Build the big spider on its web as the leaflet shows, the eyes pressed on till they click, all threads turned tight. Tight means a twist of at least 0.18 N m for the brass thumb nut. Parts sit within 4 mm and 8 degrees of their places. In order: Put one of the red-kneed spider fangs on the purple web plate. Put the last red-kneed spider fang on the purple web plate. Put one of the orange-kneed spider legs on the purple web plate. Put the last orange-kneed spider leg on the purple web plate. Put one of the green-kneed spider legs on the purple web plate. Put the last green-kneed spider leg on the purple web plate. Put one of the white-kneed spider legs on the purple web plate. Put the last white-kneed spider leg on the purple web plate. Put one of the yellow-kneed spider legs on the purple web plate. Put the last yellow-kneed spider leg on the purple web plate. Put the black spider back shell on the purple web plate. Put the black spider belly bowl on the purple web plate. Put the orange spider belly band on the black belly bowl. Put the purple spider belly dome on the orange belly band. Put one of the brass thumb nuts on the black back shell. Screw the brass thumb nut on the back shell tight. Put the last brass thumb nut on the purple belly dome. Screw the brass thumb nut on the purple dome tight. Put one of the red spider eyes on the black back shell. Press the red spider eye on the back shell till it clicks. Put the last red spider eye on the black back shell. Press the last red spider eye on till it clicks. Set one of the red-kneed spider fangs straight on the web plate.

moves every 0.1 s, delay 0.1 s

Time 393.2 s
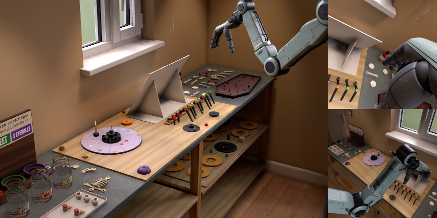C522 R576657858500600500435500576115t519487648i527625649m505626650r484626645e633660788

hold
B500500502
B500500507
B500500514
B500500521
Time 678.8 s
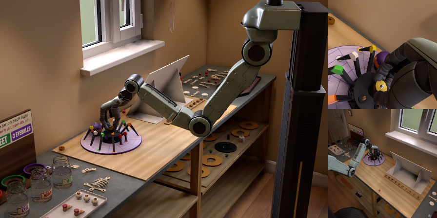C522 R435724752499600500416500554014t516539648i532572649m507574650r486551568e537707720

Rt511538483i496482493m500479490
Rt511540481i496480492m500478489
hold
hold
hold
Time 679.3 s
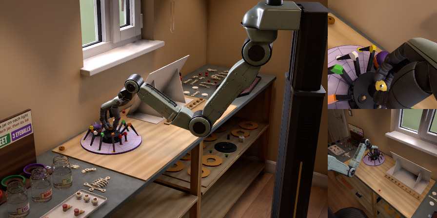C522 R435724752499600500416499554014t517540648i532572649m507574650r486551568e537707720

R499500500500508499500
R499500501499515499500
R500500501499517500500
R500500500500518500500t513540481m499478488
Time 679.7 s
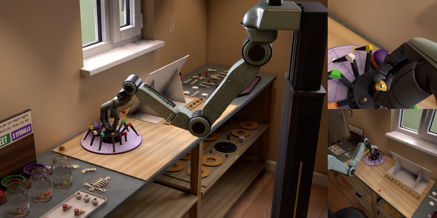C522 R435724752499600500426500567014t515540648i532571649m508574650r486551568e536706718

R500500501500518499500
R500500501500517499500
R500500501500518500500
R500499501500517500500
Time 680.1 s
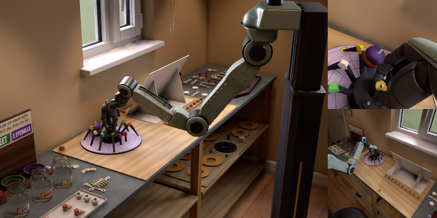C522 R435725752499600500449499586013t517540648i532571649m506573650r486551568e532704716

R500500501500510499500t515540481
hold
R500500501499501500500
hold
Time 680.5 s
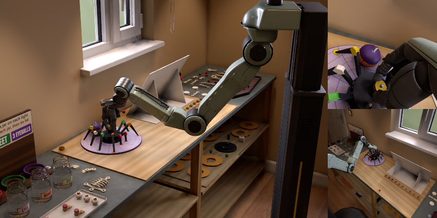C522 R435724752500600500454500589014t518540648i532572649m506573650r486551568e530703715

hold
Ri494480491
hold
hold
R500500501500509499500
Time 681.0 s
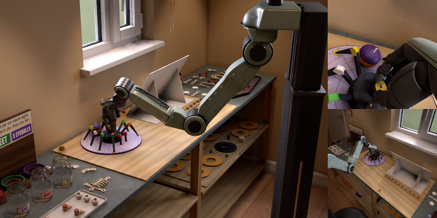C522 R435724752499600500454500589014t518540648i530573650m506573650r486551568e530703715

R500500501500516500500
R501500501499512500500
hold
hold
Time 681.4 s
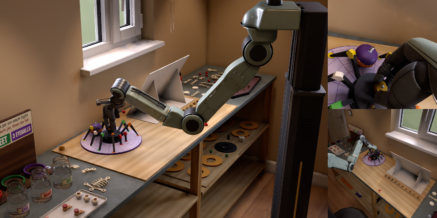C522 R434724752499600500467500595014t515540648i530572649m506574650r486551568e527701714

Rt517540481i497480492m501477488
hold
hold
R501500501499502500500
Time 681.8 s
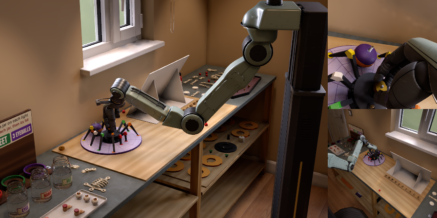C522 R435724752500600500468500595015t516540648i531572649m509575650r486551568e528701714

hold
hold
hold
R501500501500500500500t517541481m498476487
R501500501500497500500t517535485i496482493m498480489r500501499
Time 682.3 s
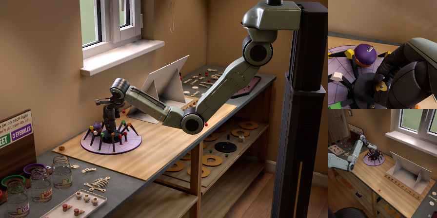C522 R435724752500600501468499595015t517539648i532572649m510575650r486551568e528701714

R500500500499494500500t517528489i496486495m497483492
R500500500499493500500t514522492i496489496m496486493
R501500501499494500500t508515496i498492498m499490496
R501500501499497500500t500505499i500497499m501497499
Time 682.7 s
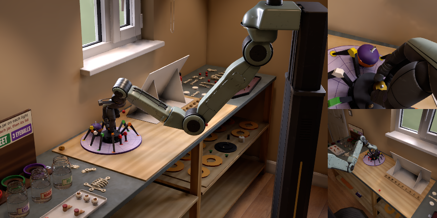C522 R435724752499600500458499591016t522538648i531573650m507574650r486552567e530702715

Rt496500500i501499500m501501501
Ri500500499m501502500
R500500500t497500499i500501500m501502500
Rm501502500
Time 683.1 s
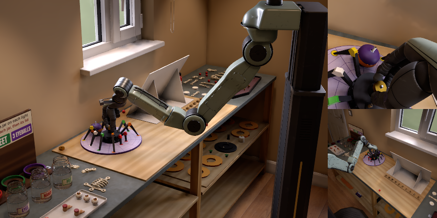C522 R435724752500600500458500591020t519536649i532574650m509576650r486552567e530702715

Rt499498499i500503500m501504500
Rt500493500i499507500m501508500r500498504
Rt500492500i499509500m500507500r501497507
Rt501496500i499506500m499502500r501497509
Ri500501500r501498508
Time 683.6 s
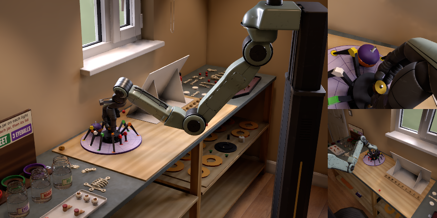C522 R435724752500600500458500591035t519529648i531583650m509583650r487549573e530702715

Ri500499500
Rt500501501r500500503
hold
Rr500500501
hold
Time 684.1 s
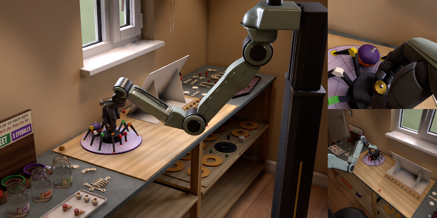C522 R435724752500600500458500591032t519530649i531582650m509582650r487548579e530702715

hold
R500500500500484500500t500502500i500498500m500498500
R500500500500470500500t500507499i499498500m499497499
R501500501500478500500t500502500i500499500m500498500
R501500501500492500500t500504500i500497500m500496500
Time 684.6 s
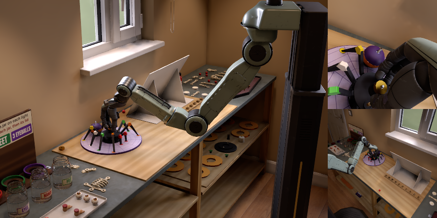C522 R435724752500600500434500575026t520535649i531580650m508579650r487548579e534705717

Rt500505500i500494500m500493500
Rt500509500i500491500m500490500
Rt500502499i500492500m500499499
Rt502518494i499495498m499493496r500500498
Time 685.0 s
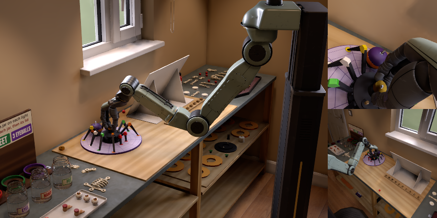C522 R435724752500600500433500575019t519536650i531574650m508575651r487548579e534705717

Rt504533486i497488495m499485492r500500496
Rt504534486i497488494
Rm499485493r500500496
Rt503531487i498487495r500500497
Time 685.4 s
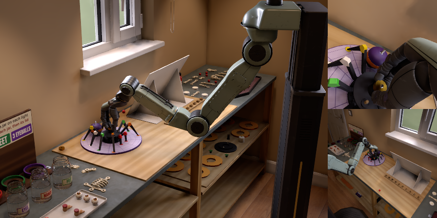C522 R435725752500600500433500575016t520539648i530574649m508575649r487548575e534705717

Rt503532487r500500497
Rt503535484i498484494m500483492r500501497
Rt504539482i497482493m500481491r500501497
Rr500501497
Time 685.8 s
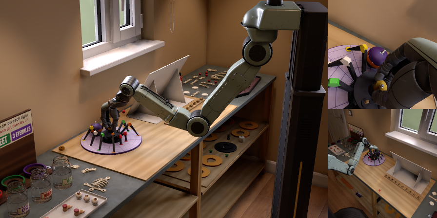C522 R435725752500600500433500575016t520540648i531574649m507575649r487549571e534705717

Rr500501497
hold
hold
R499499501500501500500r499502499
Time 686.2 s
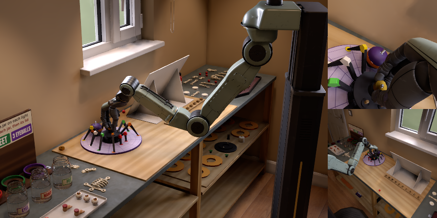C522 R435725752500600500434500575016t520540648i530574649m507575649r487550568e534705717

R499499501500508500500
R499499501500516500500
R500499501500520500500
R500499501500521500500
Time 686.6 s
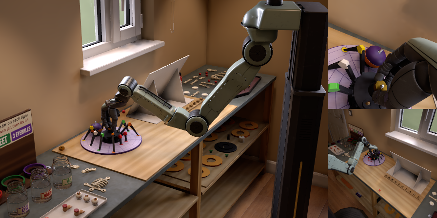C522 R435725752500600500450500586015t517540648i530573649m508575649r486552567e531703715

R501499501500521500500
R501499501500521500500i498485494m499479490
R501499502500521500500
R502499502500521500500t514538483
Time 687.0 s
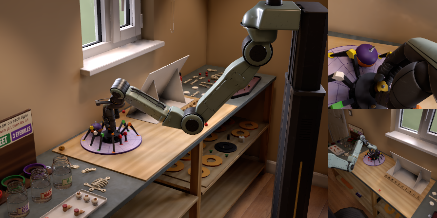C522 R434725752499600500474500597014t511541647i531571648m508576650r486552567e525699714

R502499502499522499500
R503498502499520499500t518537483i496488495m498477489
R503498501500513500500
R503498501500506500500t522537483m498476488
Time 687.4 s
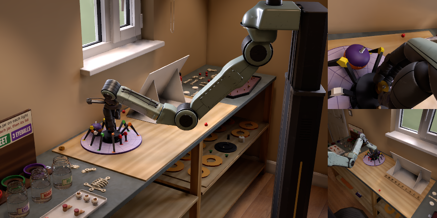C522 R434725752499600500503500600012t507542646i531569647m508577650r486552567e520694713

hold
Rt525537483
hold
Rt526538482
hold
Rt527538481
Rt528539481
hold
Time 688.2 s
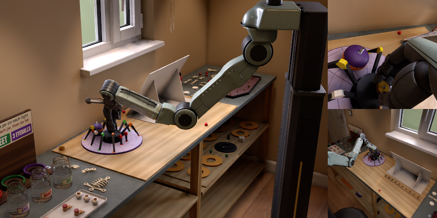C522 R434725752499600500503500600012t508542646i531569648m507577650r486552567e520694713

Rt528536483m499478490
R502498501499498499500t527530487i497493497m499482491
R502498501499495499500t523522492i498496498m500485493
R502498501500495500500t519517494i498497499m501487494
R501498502500495500500t513512497i498498499m500491496
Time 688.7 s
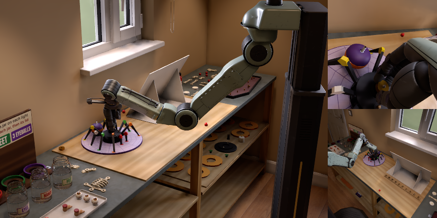C522 R435725752500600500495500600015t513541647i531572648m507578650r486552567e521696713

Rt504504500i499499500m499497499
Rt498501500i500499500m499500500
R501499501t499501500i500501500m500501501
Rt500501499m500501500
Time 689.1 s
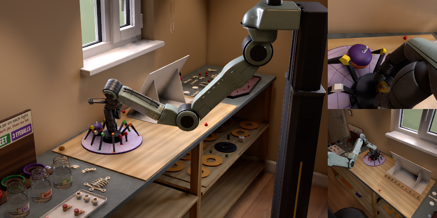C522 R435725752500600500492500600017t511538648i531572648m506578650r486552567e522696713

Rt501500499i500502500m500501500
Rt501498499i500503500m500503499
Rt503493500i500508500m500506500r500498503
Rt506491501i499511501m501505500r501497507
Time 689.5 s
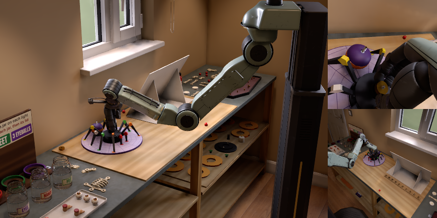C522 R435725752500600500493500600028t513534647i531578649m506583650r486551569e522696713

Rt506494501i499508501m501502500r501497508
Rt505498501i500502501m501499500r500498507
Ri500498501m501498500r500500505
Rt501501501r500500504
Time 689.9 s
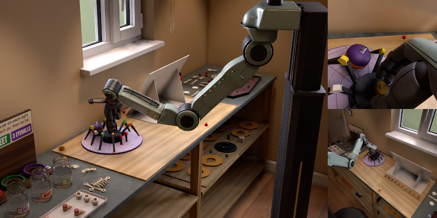C522 R435725752500600500493500600034t519530648i531583650m508583650r487548577e522696713

hold
Rm500499500
hold
Rt501500500
Rt501499500i500501500m500501500
Rt500498500i500502500m500503500
Rt500498500
hold
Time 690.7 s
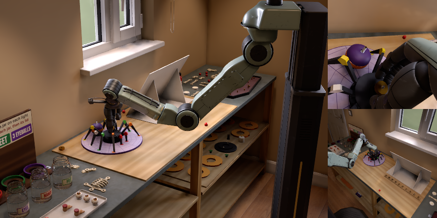C522 R435725752500600500493500600035t519529649i531583650m508583650r487548580e522696713

hold
R500499500
hold
R500497500
R500494500
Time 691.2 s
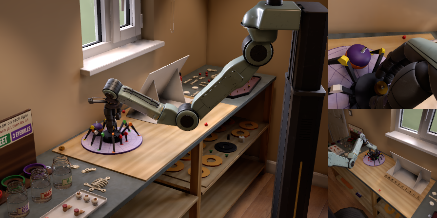C522 R435724752500600500493500600036t519528649i531584650m508584650r487548580e521696713

R500490500
R500489500
R500492500
hold
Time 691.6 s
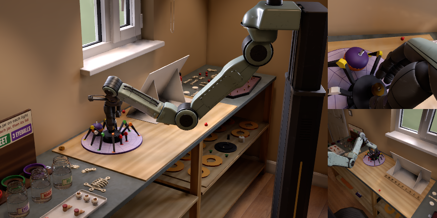C522 R435720752500600500493500600036t519528649i531584650m508584650r487548580e520695713

hold
hold
R501498501
R503497501t500502500i500498500m500498500
R502502501t500504499i500497499
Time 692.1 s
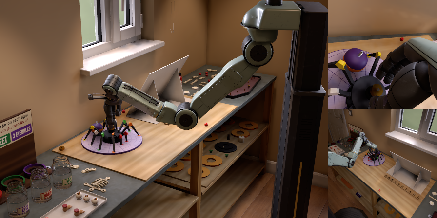C522 R435719752500600500493500600036t519528649i531584650m508584650r487548580e521695714

R501508500t501508499i500495499m500497499r500500498
R500510500t500501500i500499500m500499500r500500501
R500510500r500500501
R500508500i500502500r500500501
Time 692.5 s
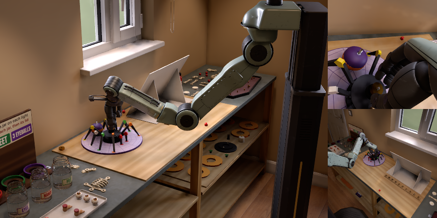C522 R436723752500600500493500600029t520533648i531580650m508582650r487548579e522696714

R500505500i500501500
Rt500499500
hold
hold
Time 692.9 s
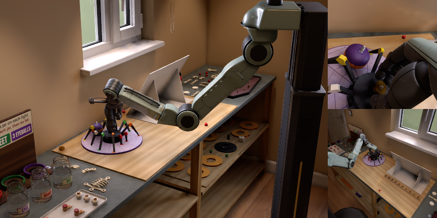C522 R436724752500600500493500600032t519531649i531582650m508582650r487548580e522696713

R501500500500485500500t500502500m500499500
R501500500500469500500t501507499i500497499m500497499r500500499
R501500500500464501500t500502500i500499500m500498500r499500500
R500499501499464501500t500504499i500498500m500498499r500500499
